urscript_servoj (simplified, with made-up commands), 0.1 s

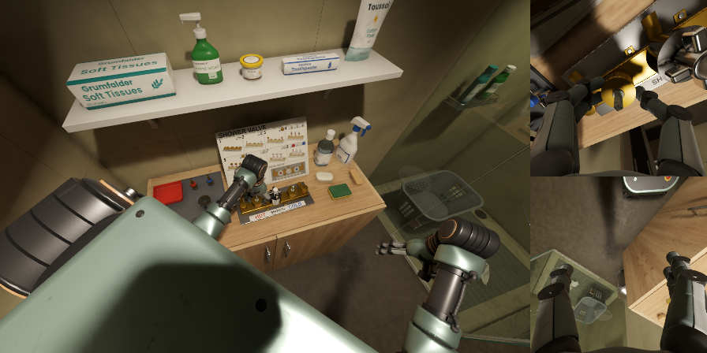R joints 11 4 103 4 -114 -89, 462 -258 1013, 0 0 -100, 0 100 0, 126, tips 0 -75 146, 12 74 147, -12 74 147. L joints 5 9 91 9 -96 103, 446 288 912, 0 0 -100, 23 -97 0, 40, tips 0 29 145, 12 -27 146, -12 -28 146. Torso joints 909. Base. Head 32 54. Camera 116 39 1661, 50 31 -81, 53 -85 0
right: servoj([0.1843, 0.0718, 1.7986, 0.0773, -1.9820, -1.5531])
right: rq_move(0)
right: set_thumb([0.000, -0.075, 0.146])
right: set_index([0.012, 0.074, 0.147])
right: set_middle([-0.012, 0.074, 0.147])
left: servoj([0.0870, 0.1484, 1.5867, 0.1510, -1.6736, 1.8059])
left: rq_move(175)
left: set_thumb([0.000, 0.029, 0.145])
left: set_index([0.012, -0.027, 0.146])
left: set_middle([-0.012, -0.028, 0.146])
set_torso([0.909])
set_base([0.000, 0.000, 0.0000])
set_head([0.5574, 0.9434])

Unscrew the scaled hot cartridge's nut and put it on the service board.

left: servoj([0.0839, 0.1486, 1.5905, 0.1519, -1.6747, 2.1032])
left: rq_move(169)
left: set_thumb([0.000, 0.031, 0.145])
left: set_index([0.012, -0.029, 0.146])
left: set_middle([-0.012, -0.030, 0.146])
set_base([0.000, 0.000, -0.0005])
